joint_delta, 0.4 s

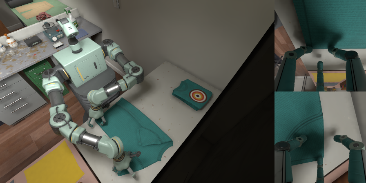R joints 94 20 -103 51 -112 82 -111, 717 -207 28, 27 0 -96, 48 -87 14, 84, tips 0 -50 147, 43 25 147, -43 25 147. L joints 90 -3 -94 104 -120 82 115, 358 -179 26, 0 -31 -95, 87 48 -15, 50, tips 0 33 147, 28 -17 147, -29 -16 147. Torso joints 248. Base. Camera 896 -237 901, -48 39 -78, 69 72 -6

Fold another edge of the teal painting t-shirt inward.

R492502500504498492506489t500507499i491495499m508495499 L492498494493495494498501t500499500i500500500m500500500
